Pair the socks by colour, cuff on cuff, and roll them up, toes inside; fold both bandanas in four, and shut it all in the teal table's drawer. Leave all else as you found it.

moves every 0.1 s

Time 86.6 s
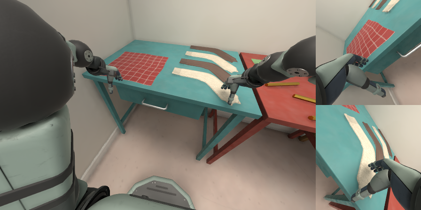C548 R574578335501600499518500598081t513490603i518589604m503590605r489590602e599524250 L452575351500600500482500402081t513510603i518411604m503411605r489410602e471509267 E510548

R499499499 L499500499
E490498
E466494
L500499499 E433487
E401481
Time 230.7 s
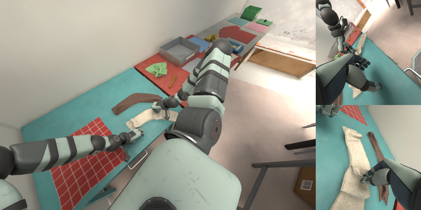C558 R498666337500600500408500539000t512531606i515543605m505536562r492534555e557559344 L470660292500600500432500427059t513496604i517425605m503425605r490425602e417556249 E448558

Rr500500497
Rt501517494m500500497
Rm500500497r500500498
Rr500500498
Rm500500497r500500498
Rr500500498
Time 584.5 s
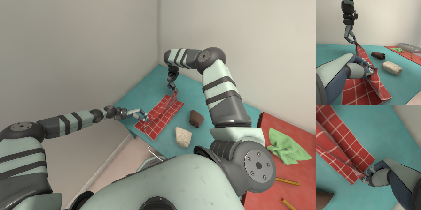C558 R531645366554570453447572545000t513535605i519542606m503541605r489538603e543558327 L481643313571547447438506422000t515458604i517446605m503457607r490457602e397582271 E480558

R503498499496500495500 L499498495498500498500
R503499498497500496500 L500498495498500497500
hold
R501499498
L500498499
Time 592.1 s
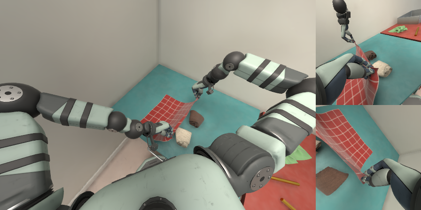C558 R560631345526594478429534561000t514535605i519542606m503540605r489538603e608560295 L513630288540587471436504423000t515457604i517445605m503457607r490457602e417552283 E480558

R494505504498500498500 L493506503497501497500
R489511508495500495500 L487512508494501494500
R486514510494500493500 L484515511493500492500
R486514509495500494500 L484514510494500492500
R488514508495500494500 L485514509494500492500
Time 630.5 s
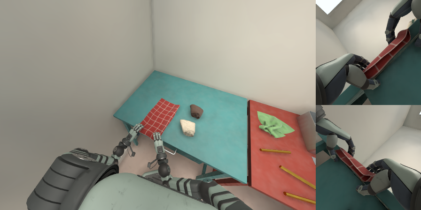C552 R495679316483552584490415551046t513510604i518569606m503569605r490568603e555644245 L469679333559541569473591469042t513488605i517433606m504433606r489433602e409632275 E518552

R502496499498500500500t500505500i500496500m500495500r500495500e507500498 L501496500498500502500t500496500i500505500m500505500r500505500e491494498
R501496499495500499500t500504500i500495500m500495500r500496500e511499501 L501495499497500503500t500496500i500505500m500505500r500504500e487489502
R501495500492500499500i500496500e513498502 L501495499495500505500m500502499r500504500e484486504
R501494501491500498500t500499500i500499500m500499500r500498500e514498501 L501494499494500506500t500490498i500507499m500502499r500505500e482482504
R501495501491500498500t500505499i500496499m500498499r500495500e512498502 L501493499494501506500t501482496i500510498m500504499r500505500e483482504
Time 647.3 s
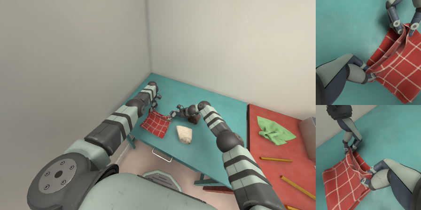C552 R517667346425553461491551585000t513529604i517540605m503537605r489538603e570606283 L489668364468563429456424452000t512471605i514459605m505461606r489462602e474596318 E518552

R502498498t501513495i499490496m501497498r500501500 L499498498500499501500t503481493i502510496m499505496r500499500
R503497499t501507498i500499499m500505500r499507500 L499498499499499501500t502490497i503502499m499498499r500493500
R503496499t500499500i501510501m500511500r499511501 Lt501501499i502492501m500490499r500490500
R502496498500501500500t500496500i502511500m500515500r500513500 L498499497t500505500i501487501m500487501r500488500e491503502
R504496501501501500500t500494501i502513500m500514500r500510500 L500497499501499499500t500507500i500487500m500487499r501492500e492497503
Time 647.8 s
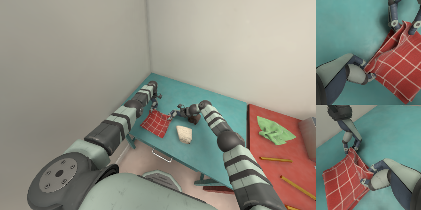C552 R518666346424553461492552585005t513529604i517547605m503547605r489548603e570605283 L489667365467562428457423453005t513470604i517453606m504453606r489453602e472598318 E518552

R506496504502500500500t500496501i501508500m500508500r501506499 L501496501502499499500t500505500i500493499m499493499r500493500e496492503
R507496505i500503500m500502500e487488509 L501496500502500499500m499498499e499494502
R507496505501500499500e485485509 L500497497501500499500i500501500e500499500
R504495503e489489506 L499498496e500501499
Re495496503 Le500502499
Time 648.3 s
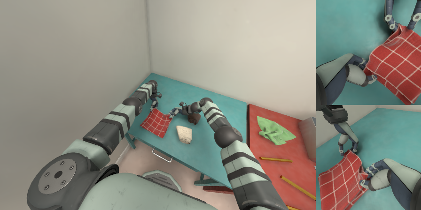C552 R521665350425554462492550586016t513525605i517554605m504553605r490554602e567600286 L490667366469564430456424451016t513475604i517446606m503446605r489446602e471595319 E518552

hold
R500498496501500500500
R500499496
hold
L499498496
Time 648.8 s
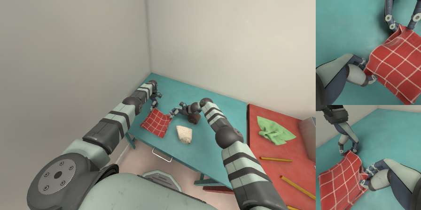C552 R521665350425554462492549587016t513525605i517554605m504553605r490554602e567601285 L490667366469564430456425451016t513475604i517446606m503446605r489446602e470594320 E518552

hold
hold
hold
hold
R502499499502500499500 L499498499503500498500
R504499501503500498500 L498497501507500496500
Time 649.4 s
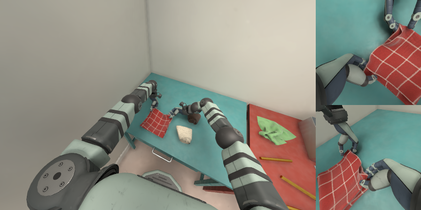C552 R522665351425556463493548588016t513525605i517554605m504553605r490554602e568601285 L490667367470567432455427449016t513475604i517446606m503446605r489446602e470592320 E518552

R505499501504500497500 L498496502508500496500
R505499501504500497500 L499497502508500496500
R505499501504499498500 L500499503508500495500
R505498502505499497500 L500497505508500495500
R505495502507500496500 L500494506508500495500
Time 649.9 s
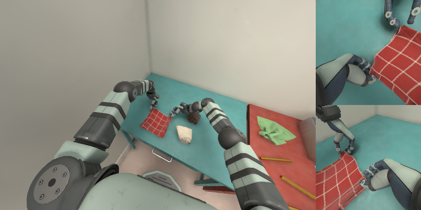C552 R525665353429563468494541591016t513525605i517554605m504553605r490554602e570601284 L490666371476579443449440438016t513475604i517446606m503447605r489446602e467576323 E518552

R507491503509500495500 L501490508510501494500
R508488504510501494500 L501488508511500493500
R508488503510501493500 L501488508510500493500
R508488504511500493500e512505492 L500488509510500494500
R507489505510500494500 L500489509510500494500
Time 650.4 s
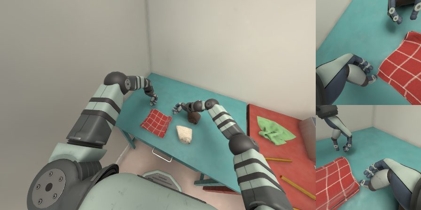C552 R529660357437576481499523597016t513525605i517554605m504553605r490554602e581605279 L491661377486590459443460429016t513475604i517446606m503447605r489446602e462566324 E518552

R504494502506500497500 L500493505506500496500
hold
hold
R503492495502497496500t500499499i500501500m500502500r500502500 L499493490505501499500t500502500i500498500m500498500r500498500
R506485492504494491500t500495499i500505500m500505500r500505500 L498487482509502498500t500505500i500495500m500494500r500494500
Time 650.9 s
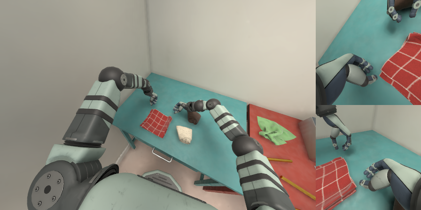C553 R530658357441579483498519598017t513525605i517554605m504554605r490554602e583605277 L491659377489593465441465427017t513475604i517446606m503446605r489446602e460561323 E518552

R508482490505492490500t500492500i500508500m500508500r500508500 L497483478511502498500t500509500i500491500m500491500r500491500
R507483489505492491500t500489500i500511500m500510500r500510500 L497484477510502498500t500511500i500489500m500489500r500489500e499471491
R507482491505492490500t500488500i500511500m500511500r500511500 L497485478510502498500t500510500i500490500m500490500r500490500
R507484492504493490500t500488500i500512500m500512500r500512500 L498486479510502498500
R507484492504493490500t500488500i500511500m500512500r500512500 L498485480510502498500
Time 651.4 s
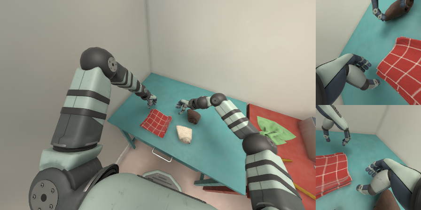C552 R536649353461591484485511598048t512509604i518570605m503570605r490570602e590599277 L490651366492599486437485424043t513488604i517433606m503432605r489432602e458543318 E518552

R507484490505492491500t500488500i500512500m500512500r500512500 L498486479510502497500
R510487487507491492500t500488500i500511500m500512500r500511500 L499491476509502495500
R513491484509490493500t500488500i500510500m500511500r500510500 L501497474508502494500
R515493483511490493500t500489499i500510499m500511500r500510500e520503483 L503499472508501493500
R515494484511490493500r500508500e519504481 L503499472508501492500
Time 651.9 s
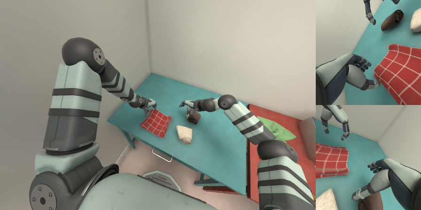C552 R543643346477597494469498595081t512492604i518587605m503587605r489587602e599596271 L491647353503600504434505425045t513489604i517432606m503432605r489431602e453536315 E518552

R515494483510490493500e519500481 L503500472508501492500
R514493483510489493500e518501480 L502500473509501492500
R514494483511489493500e518500479 L503500473509502492500
R514494484511490494500e517500478 L503500472508502492500
R515494483510490494500 L503500472508501492500
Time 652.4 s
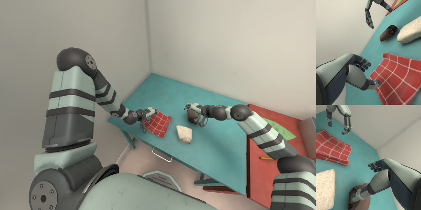C552 R551640338490599511450485585081t512490603i518589604m503590605r489590602e609596259 L493648339518596519435527429045t513489604i517432606m503432605r489431602e442543318 E518552

R515494483510489493500 L503500472508501492500
R515494483511489493500 L504500472508502492500
R514494485510491494500 L503500476508502493500
R508496490506495496500 L500499486505501496500
hold
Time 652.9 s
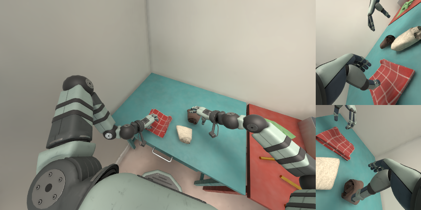C552 R558638331497597525436479574081t512490603i518589604m503590605r489590602e617595247 L494648329528591530437541434045t513489604i517432606m503432605r489431602e427568322 E518552

hold
hold
hold
hold
hold
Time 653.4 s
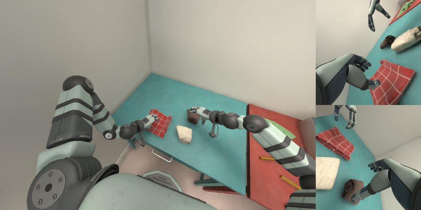C552 R558638331497597525436479574081t512490603i518589604m503590605r489590602e617595247 L494648329529591530437542434045t513489604i517432606m503432605r489431602e427568322 E518552

L499500498
L499500498
hold
R499499499
hold
R499499499500499500500 B497500500
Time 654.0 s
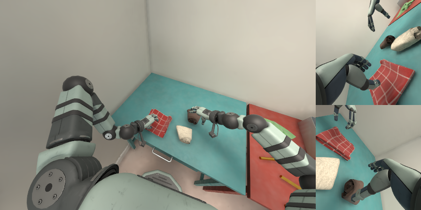C552 R558638331497597525436479574081t512490603i518589604m503590605r489590602e616595247 L494648329529591530437542434045t513489604i517432606m503432605r489431602e426568322 E518552

R500499499 B486499500
B471499500
B458499500
B448498500
B442498500
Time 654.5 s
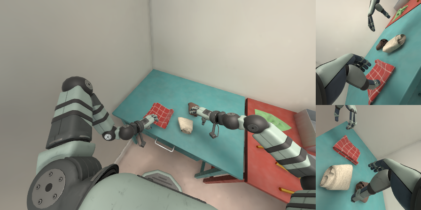C553 R557638330497597525435479573081t512490603i518589604m503590605r489590602e617594246 L493648328529591530437542434045t513489604i517432606m503432605r489431602e425569320 E518552

B443498500
B446498500
B455498501
B466499501
B480499500
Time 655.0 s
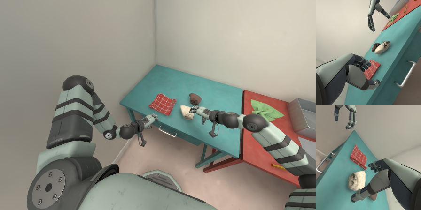C552 R558638332497597525435479573081t512490603i518589604m503590605r489590602e617595251 L494648330529591531437542434045t513489604i517432606m503432605r489431602e427568325 E518552

hold
hold
hold
hold
hold
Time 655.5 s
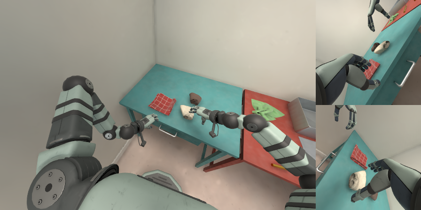C553 R557638331497597524435479573081t512490603i518589604m503590605r489590602e616595247 L493648329529591530437542434045t513489604i517432606m503432605r489431602e426568321 E518552

hold
hold
hold
hold
hold
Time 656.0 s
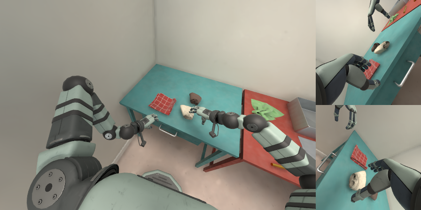C552 R558638331497597525435479573081t512490603i518589604m503590605r489590602e616595247 L494648329529591530437542434045t513489604i517432606m503432605r489431602e426568321 E518552

L504514496503500496500
L507529494507500493500e490566495
L507535495509500492500e487572487
L506534497509500491500e493563482
L507534496509500491500e498556480
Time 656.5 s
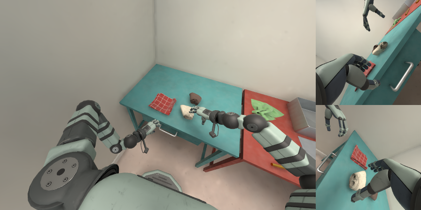C552 R558638331497597525435479573081t512490603i518589604m503590605r489590602e617595247 L497663328540582542444558441045t513489604i517432606m503432605r489431602e423597317 E518552

L508534494508500491500e502551477
L508535494508500492500e505548474
L508534496508500492500e507544472
L511533499508500492500e511542471
L513531502508500491500e515540469
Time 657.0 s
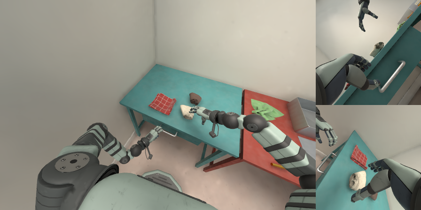C552 R558638331497597525435479573081t512490603i518589604m503590605r489590602e617595248 L503682327551567553454574452045t513489604i517432606m503432605r489431602e426623303 E518552

L514530503509500491500e520538465
L513528504508499493500e523535464
L507517502505499496500e516521476
hold
hold
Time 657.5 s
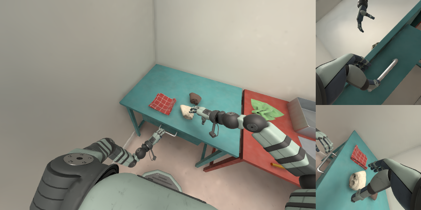C552 R558638331497597525435479573081t512490603i518589604m503590605r489590602e616595248 L507691328557557559461582459045t513489604i517432606m503432605r489431602e434637289 E518552

hold
hold
hold
L499500500
L499500501
hold
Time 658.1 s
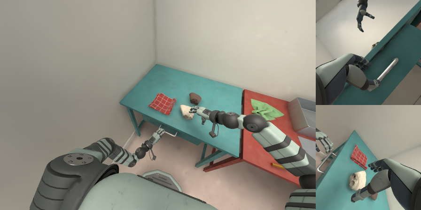C552 R558638331497597525435479573081t512490603i518589604m503590605r489590602e616595248 L507691329557557559460582459045t513489604i517432606m503432605r489431602e434637289 E518552

hold
hold
L505503503t500496500i500503500m500503500r500504500
L510507507t500497500i500501500m500501500r500505500e509506492
L512509508t500491500i500504500m500502500e512508491
L511510508t500498500m500502500r500501500e515507493
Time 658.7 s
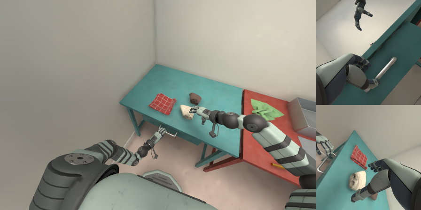C552 R558638331497597525435479573081t512490603i518589604m503590605r489590602e616595248 L510694331556557559460582459039t513485604i517434606m503433605r489435602e437639286 E518552

L512509509t500497500m500501500r500501500
L512509509t500502500m500503500
L512509508
L511509508
L506505505
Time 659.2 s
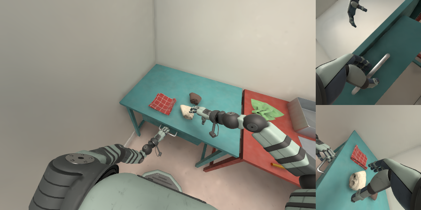C552 R558638331497597525435479573081t512490603i518589604m503590605r489590602e616595248 L517699336556558559460582458036t513485604i517436606m503436605r489436602e449642282 E518552

hold
hold
hold
Lt500499500i500503500m500501500r500502500
Lt500496500i500506500m500505500r500505500
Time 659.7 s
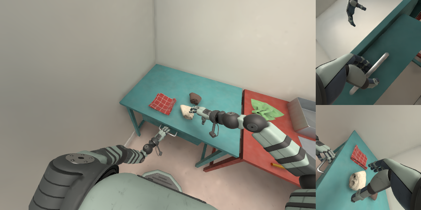C552 R558638331497597525435479573081t512490603i518589604m503590605r489590602e616595248 L517700337556558559460582458036t513485604i517436606m503437605r489436602e450642281 E518552

Li500506500r500505500
Lt500496500i500506500m500505500r500505500
Lt500496500i500506500m500505500r500505500
Lt500496500i500506500m500505500r500505500
Lt500496500i500507500m500505500r500505500
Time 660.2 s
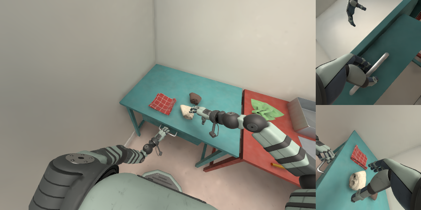C552 R558638331497597525435479573081t512490603i518589604m503590605r489590602e616595248 L517700337556558559460582458022t513479604i517446606m503444605r489444602e450642281 E518552

Lt500496500i500507500m500505500r500505500
Lt500496500i500507499m500505500r500505500
Lt500496500i500507499m500505500r500505500
Lt500495500i500506500m500505500r500505500
Lt500495500m500505500r500505500
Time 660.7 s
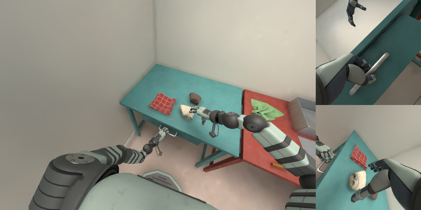C552 R558638331497597525435479573081t512490603i518589604m503590605r489590602e616595248 L517700337556558559460582458008t513474605i517455606m503452605r489452602e450642281 E518552

Lt500495500i500502500m500505500r500506500
Lt500495500i500501499m500505500
Lt500493498i500507498m500501499r500505500
Lt502479491i499515494m501504497r500505500
L500499499t504468482i498522489m501507495
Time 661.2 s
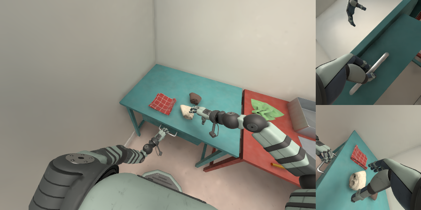C552 R558638331497597525435479573081t512490603i518589604m503590605r489590602e616595248 L517700337556558559460582458000t513469604i517456606m503457604r489459603e450643281 E518552

Lt505466479i498525486m501508495
Lt505468480i499525486
Lt504469481m500504498
hold
hold
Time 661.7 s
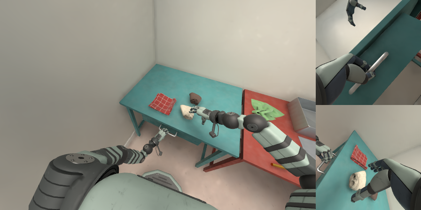C552 R558638331497597525435479573081t512490603i518589604m503590605r489590602e616594247 L517700337556558559460582458000t514467603i518458605m504463601r489461602e450643280 E518552

hold
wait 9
L499497497t504468480i497523487
L498497495
L497497493
L495497490
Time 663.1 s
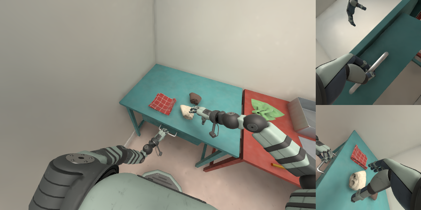C552 R557638331497597525435479573081t512490603i518589604m503590605r489590602e616594247 L517700336556558559460582458000t514467603i518457605m503463601r489461602e449643280 E518552

L493497486
L492497484
L491497482
L490497481
L489497480
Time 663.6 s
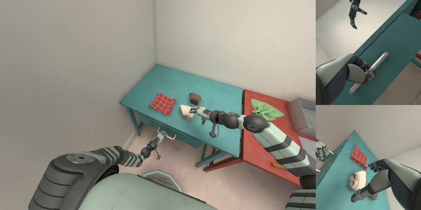C552 R557638331497597525435479573081t512490603i518589604m503590605r489590602e616594247 L513700330556558559460582458000t514466603i518457606m503463601r489461602e445643279 E518552

L488497479
L488497478
L488497479
L488497480
L488497480
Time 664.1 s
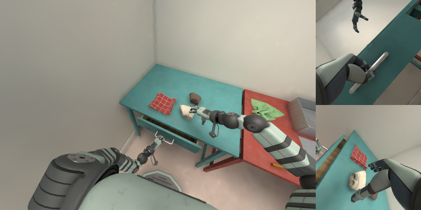C552 R557638331497597525435479573081t512490603i518589604m503590605r489590602e616594247 L509700321556557559460582458000t514466603i518457606m503463601r489461602e440643277 E518552

L488497480
L487497480
L487497480
L487497479
L488497480
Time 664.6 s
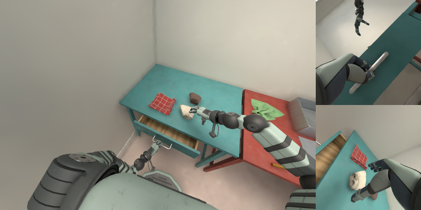C552 R557638331497597525435479573081t512490603i518589604m503590605r489590602e616594247 L504700313556557559460582458000t514466603i518457606m503463601r489461602e435644273 E518552

L487497480
L487497480
L487496480500500500500
L487496481
L487496481
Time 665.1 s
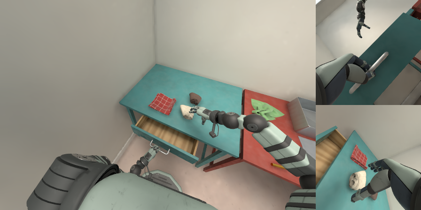C552 R557638331497597525435479573081t512490603i518589604m503590605r489590602e616594247 L499700303556558559460582458000t514466603i518457606m503463601r489461602e430644267 E518552

L487496481
L487496481
L487496481
L488496484
L491496489
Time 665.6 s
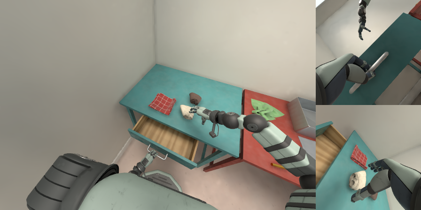C552 R557638331497597525435479573081t512490603i518589604m503590605r489590602e616594247 L495701296556558559460581458000t514466603i518457606m503463601r489461602e426644261 E518552

L493496493
hold
L495496497
hold
L495496496
L493496494
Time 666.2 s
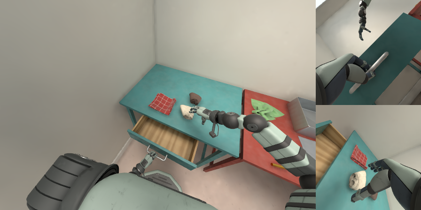C552 R557638331497597525435479573081t512490603i518589604m503590605r489590602e616594247 L494701294556558559460582458000t515466603i518457606m503463601r489461602e425644260 E518552

L492496492501500499500
L492496492
L493496492
L492496492
L492496492
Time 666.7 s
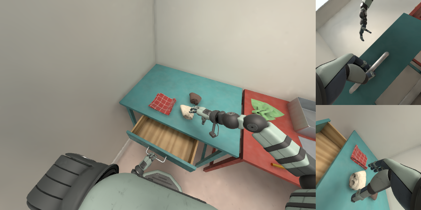C552 R557638331497597525435479573081t512490603i518589604m503590605r489590602e616594247 L493701291557557559461582458000t515466603i518457606m503464601r489461602e425644257 E518552

L492496492
L492496492501499500500
L492496492
L492497492
L492497492
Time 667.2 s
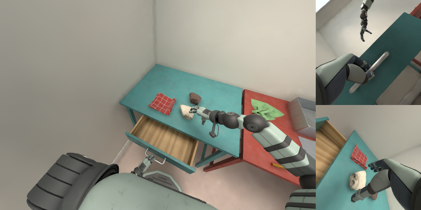C552 R557638331497597525435479573081t512490603i518589604m503590605r489590602e616594247 L491701289556557560461582458000t515466603i518457606m503463601r489461602e424644254 E518552

L492496492
L492496492
L492497492
L492497491
L492496491
